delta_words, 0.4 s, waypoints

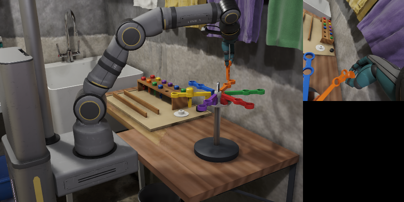R 259 320 1253, 0 100 0, 35 0 94, 17, tips 12 24 104, 18 54 106, 3 54 105. Base. Camera 632, -1 34 94, 100 3 0

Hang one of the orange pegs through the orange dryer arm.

R down 45 tipaway 1 tipleft 1 close 15t503520493i499486495m501493497 B500500500
